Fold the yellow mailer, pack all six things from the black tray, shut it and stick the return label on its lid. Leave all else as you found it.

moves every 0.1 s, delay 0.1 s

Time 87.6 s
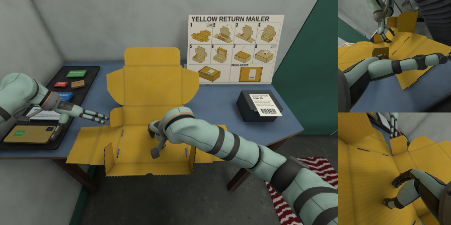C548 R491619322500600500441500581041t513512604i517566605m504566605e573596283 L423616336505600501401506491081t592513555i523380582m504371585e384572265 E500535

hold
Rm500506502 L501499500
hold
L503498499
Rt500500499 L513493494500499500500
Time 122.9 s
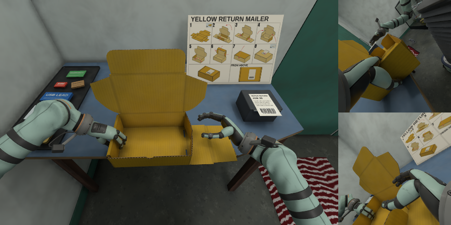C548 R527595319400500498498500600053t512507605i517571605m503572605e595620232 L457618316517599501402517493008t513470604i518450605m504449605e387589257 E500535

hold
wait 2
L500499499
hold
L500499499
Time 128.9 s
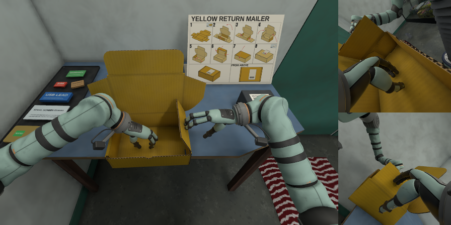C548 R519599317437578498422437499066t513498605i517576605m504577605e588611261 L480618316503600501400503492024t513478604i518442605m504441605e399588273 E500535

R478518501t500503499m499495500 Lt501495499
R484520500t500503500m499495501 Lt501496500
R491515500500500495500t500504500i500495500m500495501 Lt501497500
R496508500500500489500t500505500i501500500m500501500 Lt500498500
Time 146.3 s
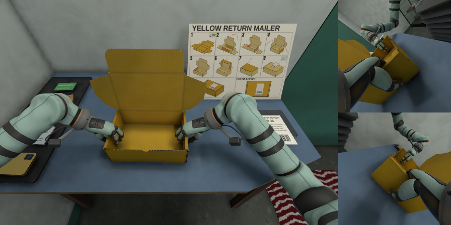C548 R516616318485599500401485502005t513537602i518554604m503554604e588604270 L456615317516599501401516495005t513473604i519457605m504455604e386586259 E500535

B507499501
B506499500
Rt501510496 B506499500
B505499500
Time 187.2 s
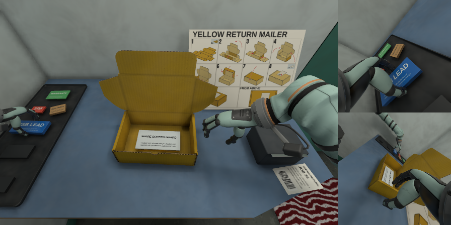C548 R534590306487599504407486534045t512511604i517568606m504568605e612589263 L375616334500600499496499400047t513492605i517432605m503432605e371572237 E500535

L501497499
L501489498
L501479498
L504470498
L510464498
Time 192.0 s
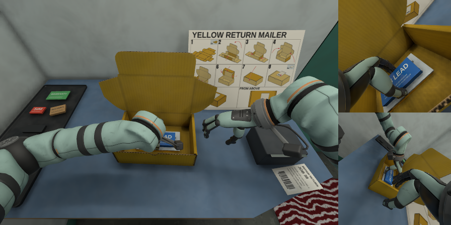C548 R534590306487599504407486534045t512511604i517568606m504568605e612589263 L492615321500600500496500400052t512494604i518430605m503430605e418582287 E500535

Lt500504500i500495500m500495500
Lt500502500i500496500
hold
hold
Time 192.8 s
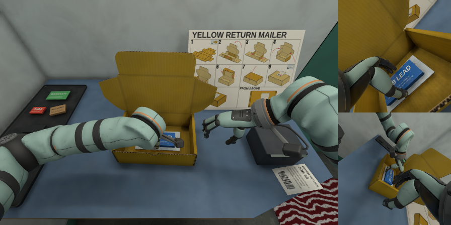C548 R534590306487599504407486534045t512511604i517568606m504568605e612589263 L492609321500600500496500400059t512496605i518426605m503425605e418578289 E500535

L489460499
L476471498
L463483499
L454491499e461500479
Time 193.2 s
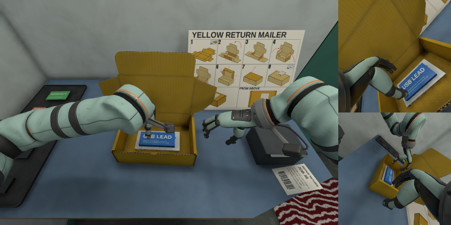C548 R534590306487599504407486534045t512511604i517568606m504568605e612590263 L482596321500600500496500400059t512496605i518426605m503425605e409570288 E500535

L450495498e458503473
L449496498e458500470
L450496499e461497467
L450496500500498501500e464495465
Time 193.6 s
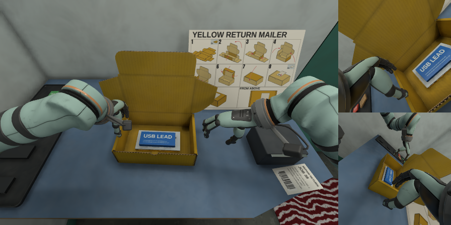C548 R534590306487599504407486534045t512511604i517568606m504568605e612589263 L460594321501600500495500400059t512496605i518426605m503425605e390569274 E500535

L450497500500497501500
L451498500500495500500
L451498502500493500500
L451498503500492501500
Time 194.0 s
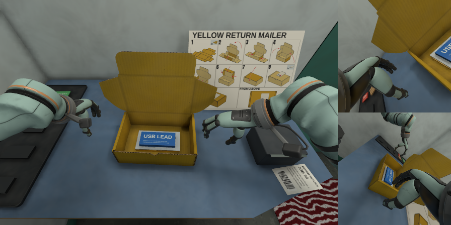C548 R534590306487599504407486534045t512511604i517568606m504568605e612590263 L438594322501600500503500400059t512496605i518426605m503425605e377565258 E500535

L453500507500492501500e486492474
L456502512500492500500e491498481
L459504518500492500500
L462506524500492501500
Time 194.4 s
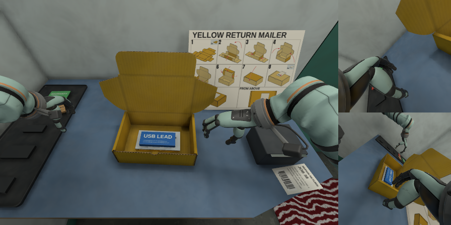C548 R534590306487599504407486534045t512511604i517568606m504568605e612589264 L418595327501600500515500401059t512496605i518426605m503425605e372561248 E500535

L465508529500493501500
L468510533500493501500
L468510535501492501500
L469510535501492501500
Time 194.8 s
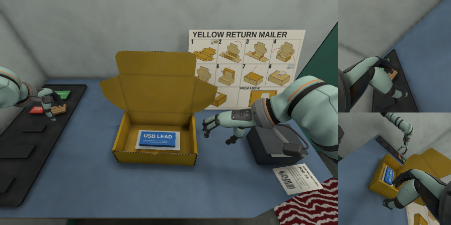C548 R534590306487599504407486534045t512511604i517568606m504568605e612589263 L402599341501600499526499403059t512496605i518426605m503425605e375566253 E500535

L469510535501493501500
L469509535501493501500
L476507528501494501500
L490503513
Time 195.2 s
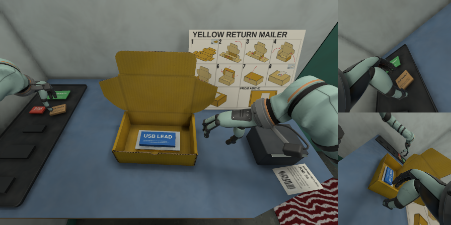C548 R534590306487599504407486534045t512511604i517568606m504568605e612589263 L389604356501600499535498407059t512496605i518426605m503425605e381570262 E500535

L499499503
hold
L502498499
hold
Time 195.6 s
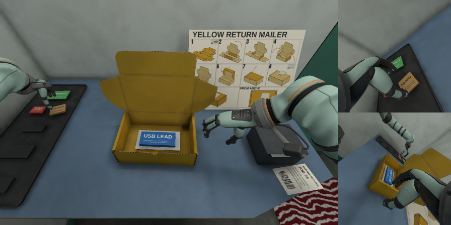C548 R534590306487599504407486534045t512511604i517568606m504568605e612589263 L388605357500600500536500407059t512496605i518426605m503425605e381570263 E500535

hold
L503498500
hold
hold
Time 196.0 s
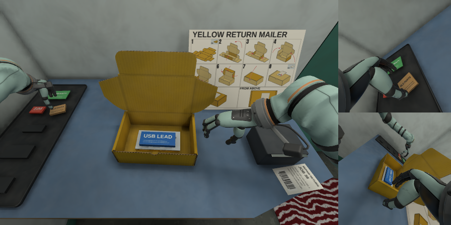C548 R534590306487599504407486534045t512511604i517568606m504568605e612589263 L389605357500600500536500407059t512496605i518426605m503425605e382571263 E500535

hold
L501506499
L501514499
L500516499500499500500
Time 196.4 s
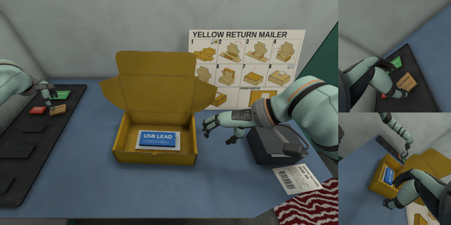C548 R534590306487599504407486534045t512511604i517568606m504568605e612589263 L389608357500600500536500407059t512496605i518426605m503425605e382572263 E500535

L500516499
L501516498
L502515498
L501508499
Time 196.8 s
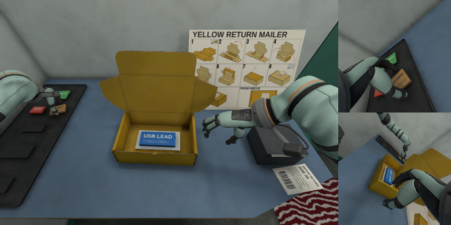C548 R534590306487599504407486534045t512511604i517568606m504568605e612589263 L389616357500600500537500407059t512496605i518426605m503425605e383576262 E500535

hold
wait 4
L500498498
hold
L500498499
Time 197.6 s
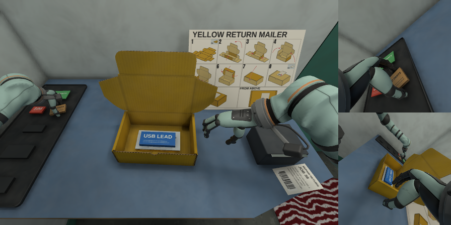C548 R534590306487599504407486534045t512511604i517568606m504568605e612589263 L389616357500600500537500407059t512496605i518426605m503425605e383576262 E500535

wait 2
Lt501497500i500502500m501503500
Lt501492500i500508500m501508500
Lt500488500i500512500m500512500
Lt500488500i500512500m500512500
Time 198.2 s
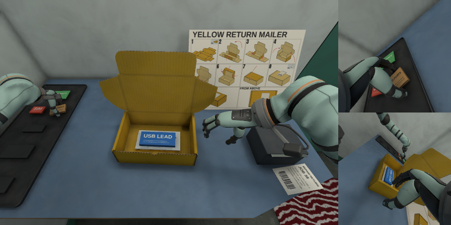C548 R534590306487599504407486534045t512511604i517568606m504568605e612589263 L389616357500600500537500407049t513492605i518430605m504430605e383576262 E500535

Lt500499500i500501500m500501500
Lt500495499i500502499m500500499
Lt501490498i500504499m500501499
Li500506499m500503499
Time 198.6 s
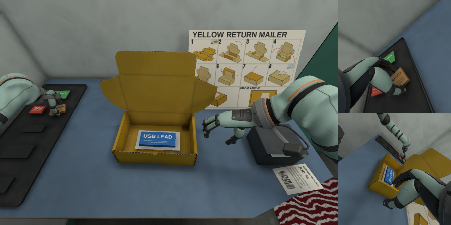C548 R534590306487599504407486534045t512511604i517568606m504568605e612589263 L389616357500600500537500407039t513486604i518435605m503435605e383576262 E500535

Lt501490498i500508499m500505499
Lt500490499
hold
hold
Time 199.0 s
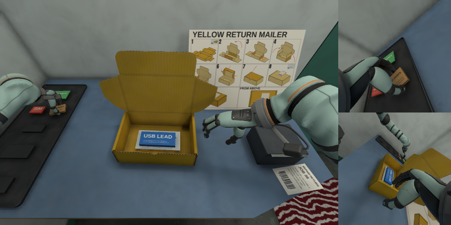C548 R534590306487599504407486534045t512511604i517568606m504568605e612589263 L389616357500600500537500407038t513486604i518436605m503436605e383576262 E500535

hold
hold
L500496499
L500488499
L501478498
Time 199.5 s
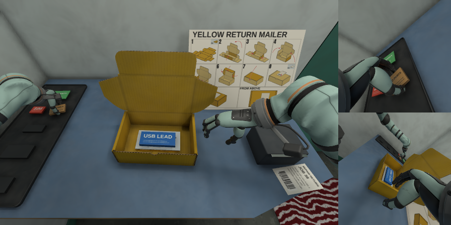C548 R534590306487599504407486534045t512511604i517568606m504568605e612589263 L389615357500600500537500407038t512486604i518436605m503436605e383575262 E500535

L504469495
L508464490500502500500
L517469480500504500500
L527479469500506500500
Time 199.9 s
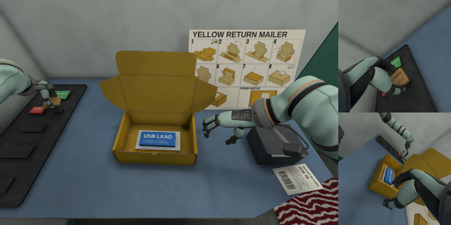C548 R534590306487599504407486534045t512511604i517568606m504568605e612589263 L393601352500600500534500406038t512486604i518436605m503436605e379569259 E500535

L532486463500507500500
L534489462499508499500
L535490462499508499500
L535490462499508499500
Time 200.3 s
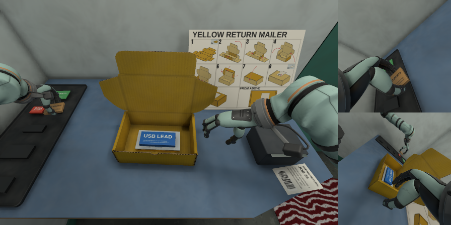C548 R534590306487599504407486534045t512511604i517568606m504568605e612589263 L408596337499600501523501403038t512486604i518436605m503436605e374564251 E500535

L537491465499509499500
L540493469499509499500
L542495477499509500500
L544496485499509500500t502489498i499507499m500504500
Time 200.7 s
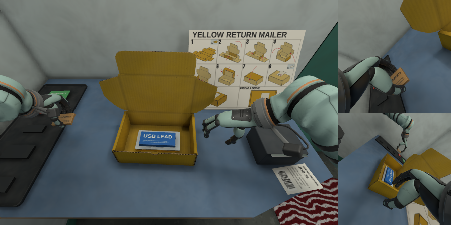C548 R534590306487599504407486534045t512511604i517568606m504568605e612589264 L425594324499600501510501401038t512486604i518436605m503436605e373561250 E500535

L548499492499509499500
L550500496499509499500e522519534
L551500498500507499500
L552500498500504500500
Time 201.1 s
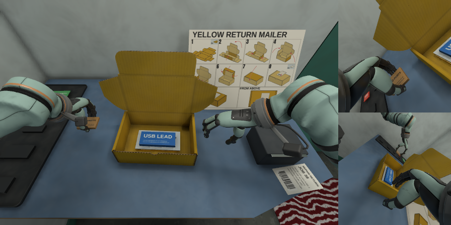C548 R534590306487599504407486534045t512511604i517568606m504568605e612589263 L446594322500600500498500400037t514486604i517436605m503436605e382567264 E500535

L552499498500502500500
L551499498
L551499498
L549501498t499489499e542506529
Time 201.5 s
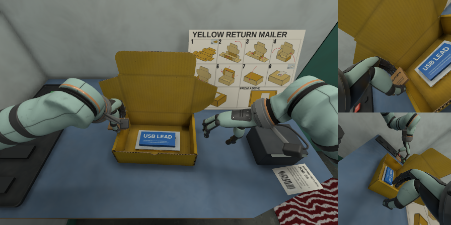C548 R534590306487599504407486534045t512511604i517568606m504568605e612589263 L469595322499600500496500400037t514486604i517436605m503436605e398569281 E500535

L541509499
L531518499
L517527498
L505532498
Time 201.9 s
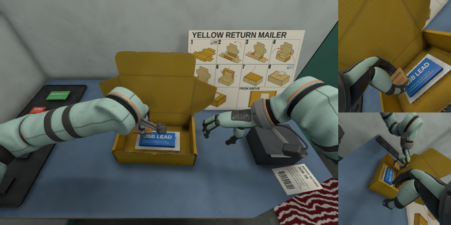C548 R534590306487599504407486534045t512511604i517568606m504568605e612589263 L483603322499600499496499400038t512486605i517436605m503436605e410575287 E500535

L500526498
L499518499
L499509499
hold
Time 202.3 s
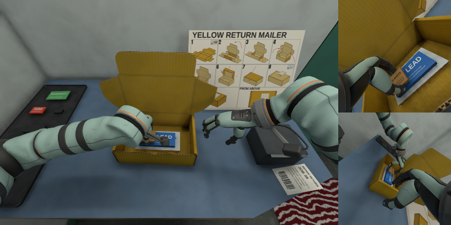C548 R534590306487599504407486534045t512511604i517568606m504568605e612590263 L483612322500600500496500400037t512486605i517436605m503436605e410581284 E500535

hold
hold
Lt500494500i500503500m500502500
Lt500499500i500500501m500500501
Lt500501500i500499500m500499500
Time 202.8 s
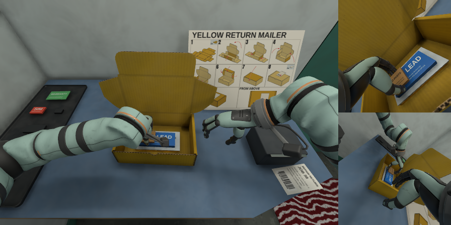C548 R534590306487599504407486534045t512511604i517568606m504568605e612590263 L483612322500600500496500400038t512487605i517436605m503436605e410581284 E500535

Lt500501500i500498500m500498500
Lt500502500i500498499m500497500
Lt500502500i500497500m500496501
Lt500505500i500495500m500493501
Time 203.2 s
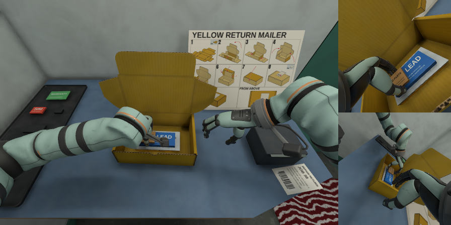C548 R534590306487599504407486534045t512511604i517568606m504568605e612590263 L483612322500600500496500400042t512489605i517434605m503435605e410582284 E500535

Lt500505499m500491500
Lt500502500
Lm500497500
L500491499m500501500
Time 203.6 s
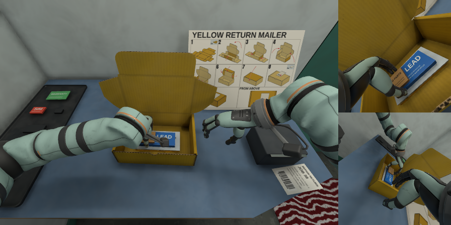C548 R534590306487599504407486534045t512511604i517568606m504568605e612590263 L483613322500600500496500400052t512493605i517430605m503427605e410582284 E500535

L500480498m500502500
L497470498m500502500
L492462499
L481466499
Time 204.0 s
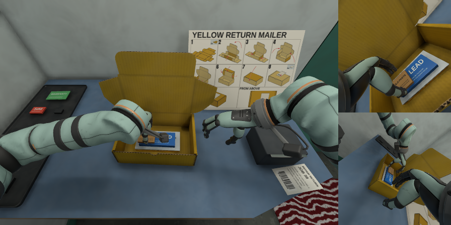C548 R534590306487599504407486534045t512511604i517568606m504568605e612590263 L482603322500600500496500400051t512492605i517429605m503429605e409574287 E500535

L465479498e471490486
L454489498
L449494498
L449496498
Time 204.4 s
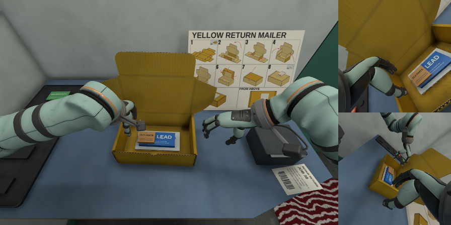C548 R534590306487599504407486534045t512511604i517568606m504568605e612590263 L467595321500600500496500400051t512492605i517429605m503429605e393570277 E500535

L449496498
L449496499e467495461
L449497501500499500500
L449499503
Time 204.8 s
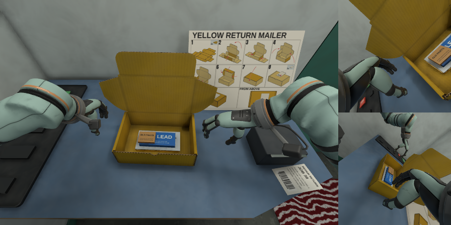C548 R534590306487599504407486534045t512511604i517568606m504568605e612590263 L444594321500600500496500400051t512492605i517429605m503429605e378567259 E500535

L450499504500498501500
L452500507e487493472
L454502512e492499479
L455505517500499500500e496502487
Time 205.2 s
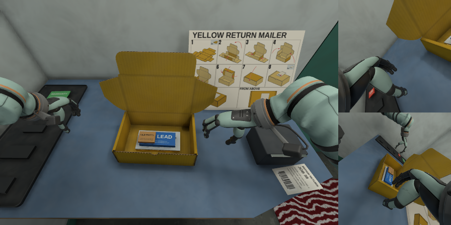C548 R534590306487599504407486534045t512511604i517568606m504568605e612590264 L422594324500600500498500400051t512492605i517429605m503429605e371563245 E500535

L456506521e499505495
L458507524500499501500e502510502
L459508526500498501500e505513509
L460508527
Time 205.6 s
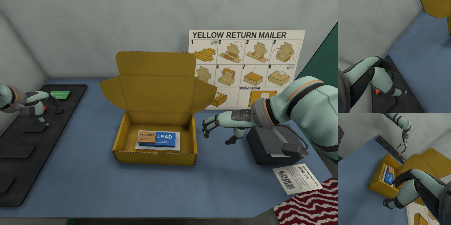C548 R534590306487599504407486534045t512511604i517568606m504568605e612589264 L402597334501600499499499400051t512492605i517429605m503429605e372566245 E500535

L459508527
L459507527501499501500
L460507527
L461507527501499501500
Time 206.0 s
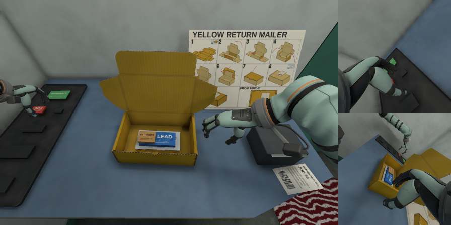C548 R534590306487599504407486534045t512511604i517568606m504568605e612589263 L383601346501600499500499400051t512492605i517429605m503429605e375570252 E500535

L460507528
L471506521500499501500
L489502509
hold
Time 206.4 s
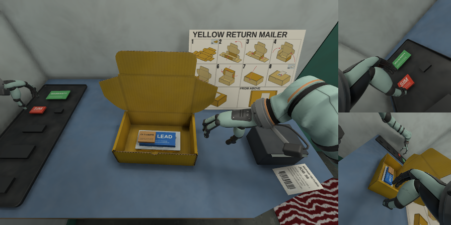C548 R534590306487599504407486534045t512511604i517568606m504568605e612589263 L368605356501600499501499400051t512492605i517429605m503429605e381570262 E500535

hold
hold
hold
hold
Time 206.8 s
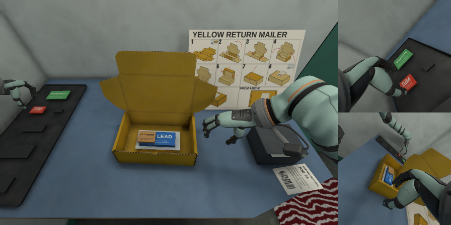C548 R534590306487599504407486534045t512511604i517568606m504568605e612589263 L368605356500600500502500400051t512492605i517429605m503429605e381570262 E500535

L502499500
hold
hold
hold
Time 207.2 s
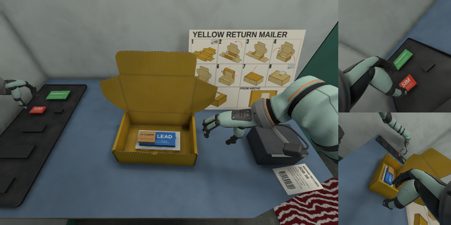C548 R534590306487599504407486534045t512511604i517568606m504568605e612589263 L368605356500600500502500400051t512492605i517429605m503429605e381570262 E500535

L501505499
L501513499
L501516498
L502516498500501500500
